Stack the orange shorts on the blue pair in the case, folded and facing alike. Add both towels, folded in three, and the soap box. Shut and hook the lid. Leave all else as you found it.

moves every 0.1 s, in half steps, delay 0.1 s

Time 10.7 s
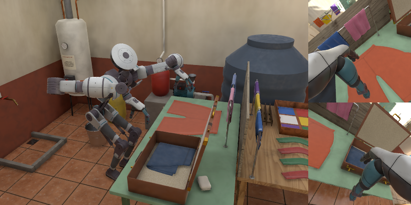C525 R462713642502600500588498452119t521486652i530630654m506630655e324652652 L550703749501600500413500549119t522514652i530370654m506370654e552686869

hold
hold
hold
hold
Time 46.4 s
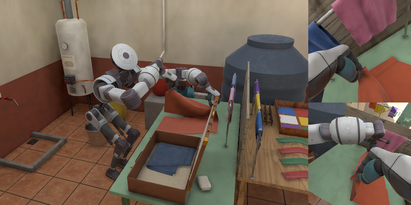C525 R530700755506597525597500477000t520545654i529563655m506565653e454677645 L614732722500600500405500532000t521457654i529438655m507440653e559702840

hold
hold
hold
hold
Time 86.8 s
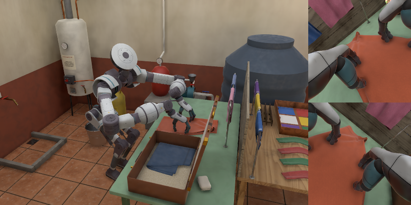C525 R545763683501600500598499482060t521517653i530598655m506597654e419716628 L559765726500600500412500548061t521484653i530403654m506402654e554727853

Rt501505500i500495500m500495500 Lt500495500
Ri500495500m500495500 Li500504500m500504500
Ri500495500m500495500 L503510501t500495500i500504500m500504500
Rt500505500i500495500m500495500 Lt500495500i500504500m500504500
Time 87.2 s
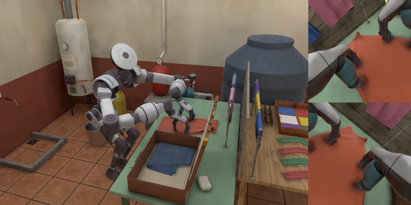C525 R545763683501600500598499482053t521519653i530593655m506592654e419716628 L559765726500600500412500548054t521481653i530407654m506406654e554727853

Rt500505500i500495500m500495500 Li500505500m500504500
Rt500505500i500494500m500495500 Lt500495500m500504500
Rt501506500i500494500m500495500 Lt500494500i500505500m500504500
Ri500494500m500495500 Li500505500m500504500
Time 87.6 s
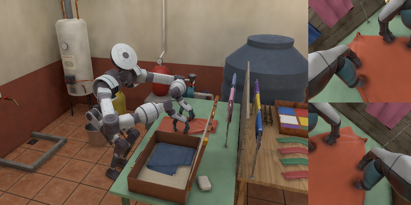C525 R545763683501600500598499482048t521520653i530589655m506588654e419716628 L560765726500600500412500548049t521479653i530411655m506409654e554727853

Rt501506500i500494500m500495500 Lt500494500i500505500m500504500
Rt500506500i500493500m500495500 Lt501494500i500505500m500504501
Rt500507500i500493500m500495500 Lt501493500i500506500m500504501
Rt500507499i500492499m500495500 Lt500493500i500506500m499505500
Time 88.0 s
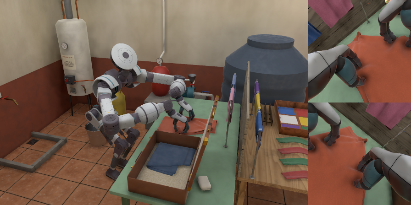C525 R545763683501600500598499482039t521523654i530583655m506582654e419716628 L559765726500600500412500548042t521476654i530415655m506413654e554727853

Rt500507499i500492499m500495500 Lt500493500i500506500m499506500
Rt500507500i500492499m500495500 Lt500493500i500507500m500506500
R501512497m500495500 Lt500492500i500507500m500505500
Rt500506500i500494500m500495500 Lt500492499i500507499m500506499
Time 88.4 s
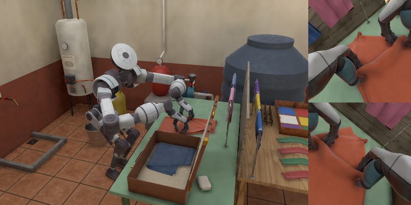C525 R545763683500600500598500482027t521529653i530576655m506576654e419716628 L560765726500600500412500548030t521471654i530422655m506419655e554727853

Rt501503500i500494500m500495500 Lt500491499i500508499m500506500
Ri500494500m500495500 Lt500492499i500507499m500505500
Ri500493499m500495500 Li500506500m500505500
Ri500493499m500495500 Lt501493500i500506500m500505500
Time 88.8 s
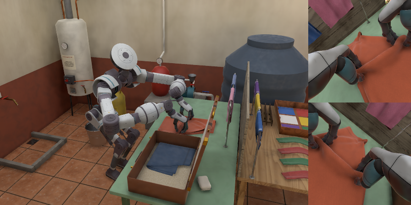C525 R545763683500600500598500482020t521530654i530570655m506571655e419716628 L559765726500600500412500548017t521464654i530429655m506425655e554727853

Ri500493499m500495500 Lt501498500i499507500m500505500
Ri499493499m500495500 Li499507499m500505500
Rm500494500 Li499503499m500506500
Rt500506499i499496499m500497499 Lm500506499
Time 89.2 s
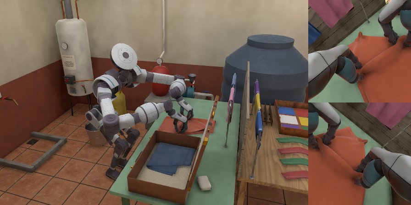C525 R545763683500600500598500482015t521529654i530565655m506566655e420716628 L560765726500600500412500548011t521463654i530433656m506430655e554727853

Rt501517497i500492497m500496498 Lt500498499i500500499m500506499
Rt502529493i499485494m500493496 Lt501488497i500509497m500503498
Rt504537488i499478490m501490495 Lt502476493i499516494m501506496
Rt504534488 Lt503467488i499522491m501509495
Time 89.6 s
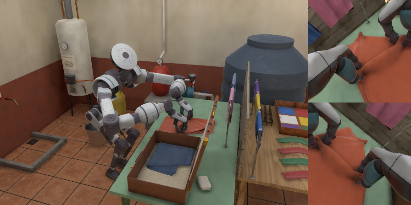C525 R545763683500600500598500482008t520534654i530562655m506563654e420716628 L560765726500600500412500548008t521462654i530435655m506434655e554727853

Rt505533489m501491496 Lt503468488i499522490
hold
Rt505533488m500490495 Lm500508496
Rt505534488m501490495 Lt503468488i499522490
R500506496 L502504499
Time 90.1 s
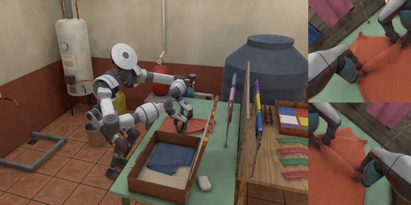C525 R545763683500600500598500482005t520536653i528562655m505561654e420716628 L560765726500600500412500548002t522459653i530436655m506436653e554727853

R500500496 L502496499i499523490m501508496
R503488496i500478490e498486496 L503486501
R501472497 L501472502m501509496
R501460497 L501458502e505474497
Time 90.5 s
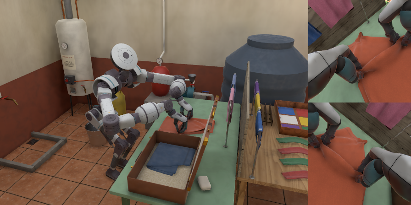C525 R546761683500600500598500482004t520537653i529562655m507562654e420714627 L560763726500600500412500548002t521459653i529436655m506437653e555726853

R502454499 L500452500t504467487e506470495
R501452497 L503450501e506472495
R501454497m500489495 L503454501e505478493
R502452499 L503452501e505476493
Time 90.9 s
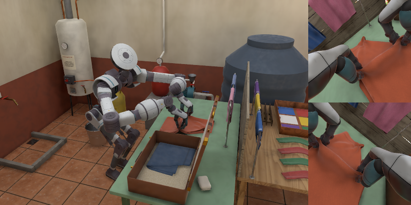C525 R546753682500600500598500482004t520537653i530562655m507562654e420711627 L560755726500600500412500548002t521459653i529437655m506437653e556722852

R502450499 L500452500e505476493
R502452499t505534488 L500450500e505476493
R502452499 L500452500e504476491
R502454499 L502456499e503476494
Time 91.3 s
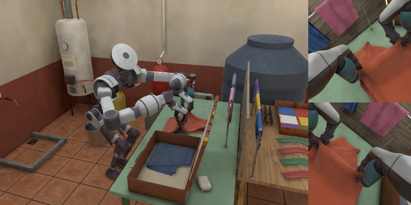C525 R546743682500600500598500482004t520537653i530562655m505561654e421707627 L560745726500600500412500548002t521459653i529437655m506437653e557717851

R502458499 L503458501
R502466499 L500466500
R499476498 L500474500
R499486498 L500486500
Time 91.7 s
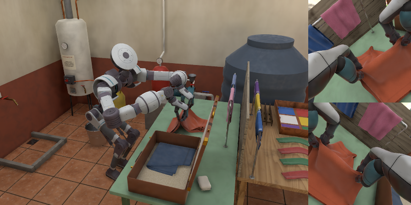C525 R546735682500600500598500482004t520537653i530562655m505561654e423703628 L560736726500600500412500548002t521459653i529437655m506437653e557713849

hold
hold
hold
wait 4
R504488498 L503488501
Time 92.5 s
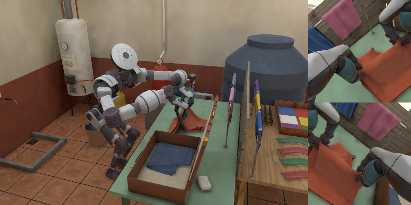C525 R546733682500600500598500482004t520537653i530562655m505561654e423703628 L560734726500600500412500548002t521459653i529437655m506437653e557712849

R505474497 L504474500
R507456496 L508458498
R508446494 L509446495
R511436490e512466505 L510434493e505462484
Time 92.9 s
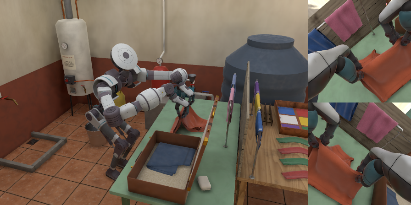C525 R547727682500600500598500482004t520537653i530562655m505561654e424701628 L562728726500600500412500548002t521459653i529437655m506437653e558710848

R511430490e513462504 L510430493e503458480
R511426490e514464506 L509426491e503460480
R510426488e515466508 L508426489e502458478
R511428486e513466507 L510428488
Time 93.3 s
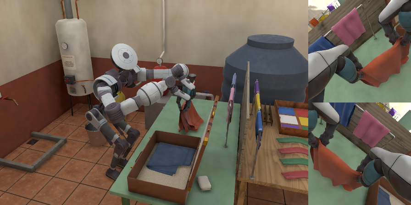C525 R549713680500600500598500482004t520537653i530562655m505561654e427694629 L563714724500600500412500548002t521459653i529437655m506437653e558702844

R508428485 L510428488
R509428486 L507428487
R508428485 L509428486
R506428481 L507428483e496446475
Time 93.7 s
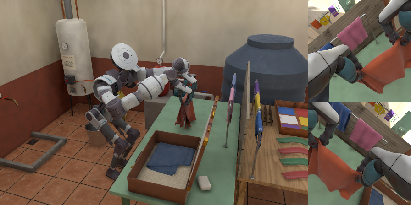C525 R551696677500600500598500482004t520537653i530562655m505561654e431686631 L566697720500600500412500548002t521459653i529437655m506437653e558692837

R504430478 L503430480e493428486
R503430476 L502428478e491428482
R502432474 L501430477
R502430470e502464508 L501430472
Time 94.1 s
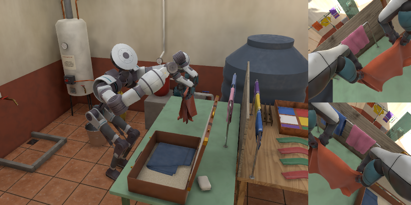C525 R552683673500600500598500482004t520537653i530562655m505561654e433681633 L566685717500600500412500548002t521459653i529437655m506437653e557681834

R501434468e502466508 L502432470
R500436469e502466508 L500436470e483440473
R497446472 L498446474e483440480
R499456476 L499454480e485454485
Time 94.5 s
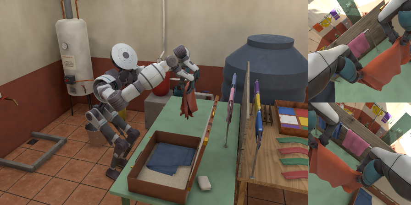C525 R552670667500600500598500482004t520537653i530562655m505561654e433674635 L566672710500600501412500548002t521459653i529437655m506437653e555671826

R500468482 L499466485
R499486489 L503486492
R500494496
hold
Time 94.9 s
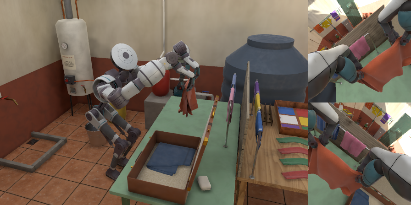C525 R552664664500600500598500482004t520537653i530562655m505561654e434671636 L566666707500600500412500548002t521459653i529437655m506437653e552664823

R500500500
hold
B500499500
B501497500
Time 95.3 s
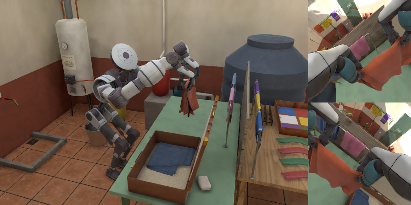C525 R552664664500600500598500482004t520537653i530562655m505561654e434671636 L566666707500600500412500548002t521459653i529437655m506437653e553664823

B502493500
B503489500
B504485500
B505482500
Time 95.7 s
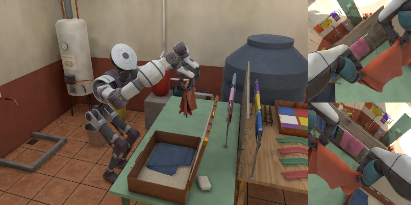C525 R551664661500600500598500482004t520537653i530562655m505561654e434671633 L565666705500600500412500548002t521459653i529437655m506437653e552664820

B506478500
B507475500
L500500500 B508472500
B509470500
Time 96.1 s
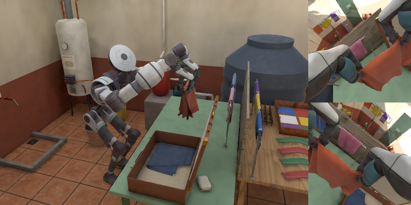C525 R549664651500600500598500482004t520537653i530562655m505561654e431671624 L563666695500600500412500548002t521459653i529437655m506437653e550664811

B509467500
B510465500
B510463500
B511462500
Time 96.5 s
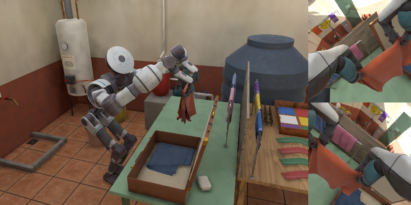C525 R546664637500600500598500482004t520537653i530562655m505561654e428671611 L560666681500600500412500548002t521459653i529437655m506437653e547664798

B511461500
B511460500
B511459500
B512459501
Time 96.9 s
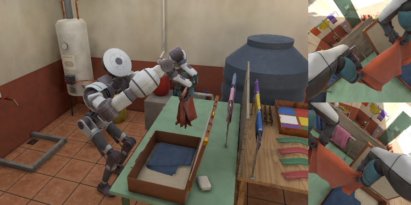C525 R542664620500600500598500482004t520537653i530562655m505561654e424671594 L556666664500600500412500548002t521459653i529437655m506437653e543664781

B512460500
B511461500
B510462500
B510463501
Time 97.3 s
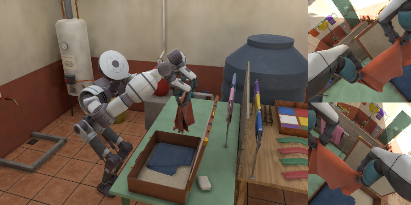C525 R537664602500600500598500482004t520537653i530562655m505561654e419671573 L552666645500600500412500548002t521459653i529437655m506437653e538664760

B510464500
B510467500
B509469500
B508472500
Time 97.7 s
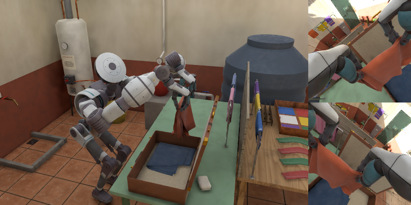C525 R534664589500600500598500482004t520537653i530562655m505561654e417671562 L548666632500600500412500548002t521459653i529437655m506437653e535664749

B507475500
B506478500
B505481500
B504485500
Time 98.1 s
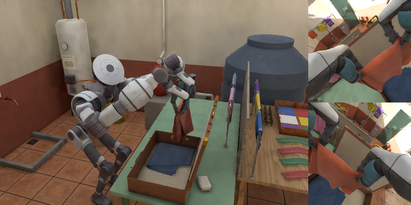C525 R532664578500600500598500482004t520537653i530562655m505561654e414671550 L546666621500600500412500548002t521459653i529437655m506437653e532664737

B503489500
B502493500
hold
hold
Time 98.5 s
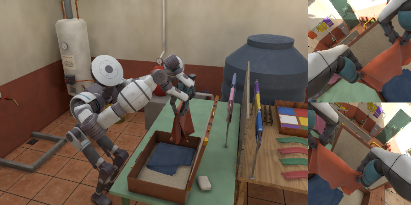C525 R531664574500600500598500482004t520537653i530562655m505561654e413671546 L545666618500600500412500548002t521459653i529437655m506437653e531664733

hold
hold
hold
hold
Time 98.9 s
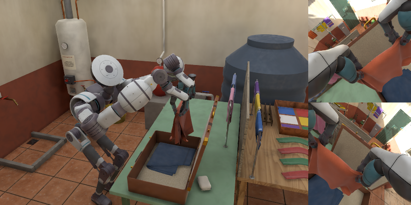C525 R531664575500600500598500482004t520537653i530562655m505561654e413671546 L545666618500600500412500548002t521459653i529437655m506437653e531664734

R500500500 L500500500
hold
hold
hold
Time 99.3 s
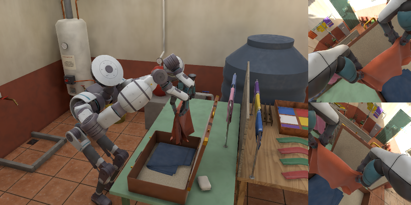C525 R531664575500600500598500482004t520537653i530562655m505561654e413671546 L545666618500600500412500548002t521459653i529437655m506437653e531664733

hold
hold
hold
hold
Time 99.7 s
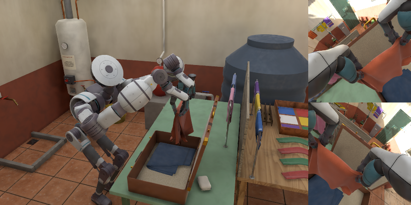C525 R531664575500600500598500482004t520537653i530562655m505561654e413671546 L545666618500600500412500548002t521459653i529437655m506437653e531664733

hold
hold
hold
hold
hold
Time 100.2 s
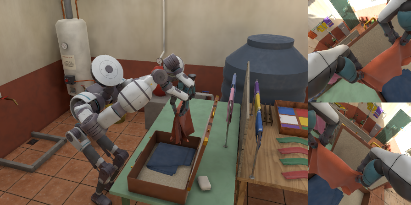C525 R531664575500600500598500482004t520537653i530562655m505561654e413671546 L545666618500600500412500548002t521459653i529437655m506437653e531664733

hold
hold
hold
hold
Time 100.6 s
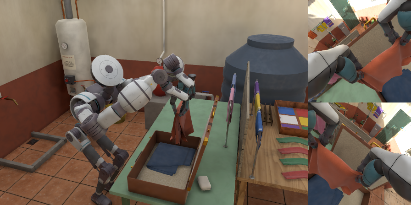C525 R531664575500600500598500482004t520537653i530562655m505561654e413671546 L545666618500600500412500548002t521459653i529437655m506437653e531664733

hold
hold
hold
hold
hold
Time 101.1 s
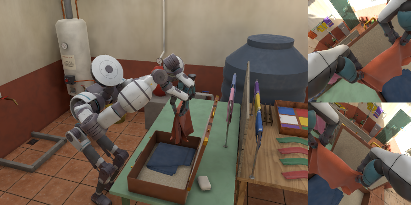C525 R531664575500600500598500482004t520537653i530562655m505561654e413671546 L545666618500600500412500548002t521459653i529437655m506437653e531664733

hold
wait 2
R499502498
R499508494 L502506495
R501514488 L503514489
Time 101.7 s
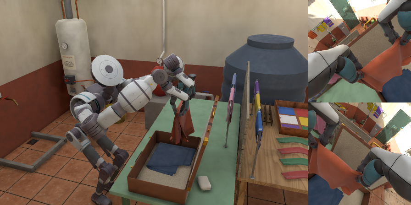C525 R531664575500600500598500482004t520537653i530562655m505561654e413671546 L545666618500600500412500548002t521459653i529437655m506437653e531664733

R503524480 L505526484
R506534477 L507534478
R508540476 L509540478
R510544477 L512544480
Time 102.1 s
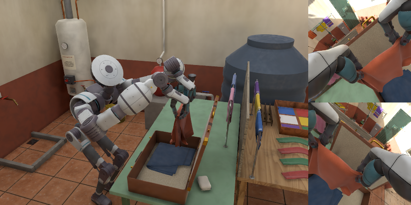C525 R532668572500600500598500482004t520537653i530562655m505561654e412673545 L546670615500600500412500548002t521459653i529437655m506437653e532666731

R511546483499500498500 L515546485499500498500
R515546490500500496500 L519546493498500496500e507524510
R517548493499500494500 L521546496497500495500e507522514
R516548496499500494500e489520492 L519546497497500495500
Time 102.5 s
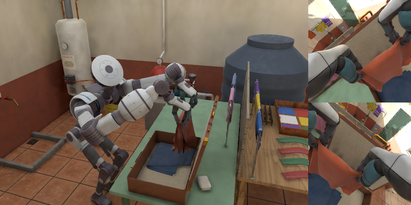C525 R535679568502600500598498482004t520537653i530562655m505561654e411680543 L549680611502600500412502548002t521459653i529437655m506437653e533672731

R516548496499500494500e489522492 L519548497497500495500
R518546495499500494500 L520548499497500495500
R519548497497500495500 L520548499497500495500
R517542498497500495500 L518540500497500495500
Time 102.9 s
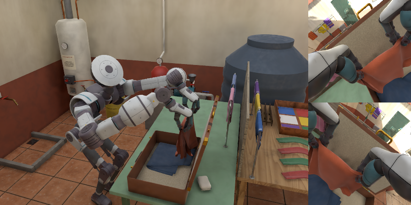C525 R538687567505600499598495482003t520537653i530562655m505561654e410684542 L553689611505600498412505547002t521459653i529437655m506437654e535677733

R513532500 L514532502498500496500
R509524500500500496500 L510522502498500496500
hold
L501506502
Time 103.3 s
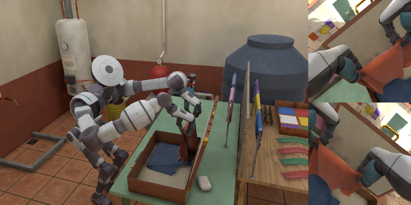C525 R542694567509600498598491482003t520537653i530562655m505561654e410688542 L556696610508600496412509547002t521459653i529436655m506437654e536681735

hold
hold
hold
hold
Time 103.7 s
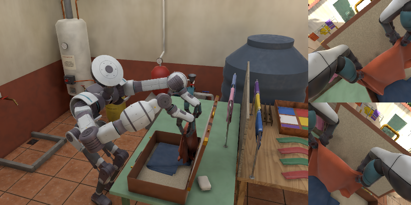C525 R542694567509600499598491482003t520537653i530562655m505561654e410688541 L556696610508600496412509547002t521459653i529436655m506437654e536681735

hold
hold
hold
hold
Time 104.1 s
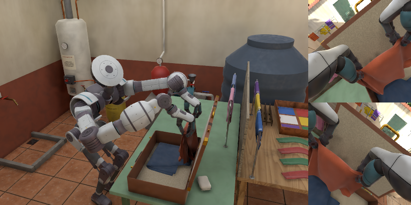C525 R542694567509600499598491482003t520537653i530562655m505561654e410688541 L556696610508600496412509547002t521459653i529436655m506437654e536681735

hold
hold
R498508501499500498500 L502508504499500498500
R499516503498500496500 L500516504498500496500
R499526503499500494500 L501526506497500495500
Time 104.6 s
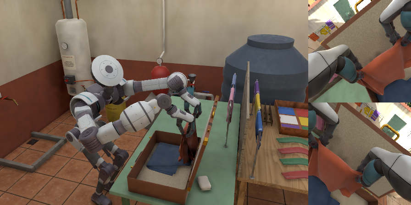C525 R542696567510599498598490482003t520537653i530562655m505561654e409689541 L556697611509599495412510547002t521459653i529436655m506437654e536683736

R497534504498500492500 L501532506496500493500e503512523
R494540505498500492500 L497538506496500493500
R491542505 L492542506497500495500
R487546505500500496500 L488546506498500496500
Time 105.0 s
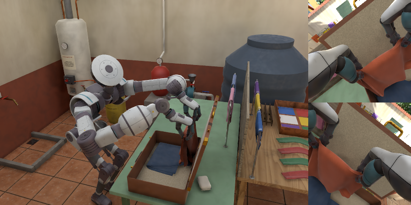C525 R541703568515599497597485482003t520537653i530562655m505561655e405694539 L555704612514599493413515547002t521459653i529436655m506437654e537686740

R483546507500498496500 L484544508498500496500
R478544509500498496500e465516489 L479544511498500496500
R473540509500500496500e465516489 L476540510498500496500
R472536510500500496500e463516490 L473536509498500496500
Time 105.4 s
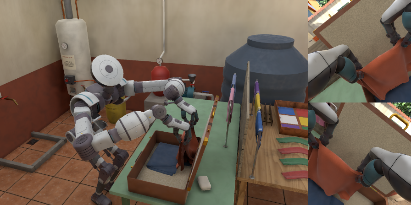C525 R537711570518598497597481482003t520537653i530562655m505561655e398698537 L552713613516598491413519546002t521459653i529436655m506437654e537691742

R471536509500500496500e466520491 L473534509498500496500
R472528510 L472528510
R468530512 L470528511e501510511
R466524513 L468522512e499500507
